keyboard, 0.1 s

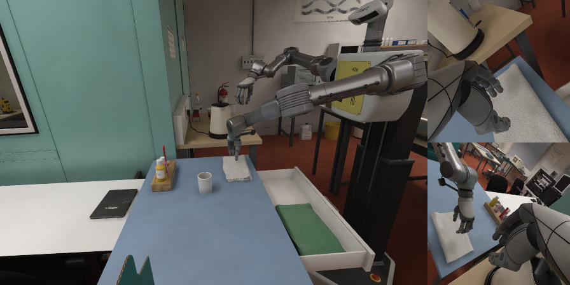R 172 250 1284, -11 99 -9, -79 -14 -60, 24, tips 15 30 134, 25 70 135, 6 71 135, -11 71 132. L 102 501 1078, 0 100 -2, 6 -2 -100, 50, tips 13 -18 134, 25 -84 135, 7 -84 135, -11 -85 132. Base. Camera 1381, -2 36 93, 100 4 0

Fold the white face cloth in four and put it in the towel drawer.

L> f10 e1
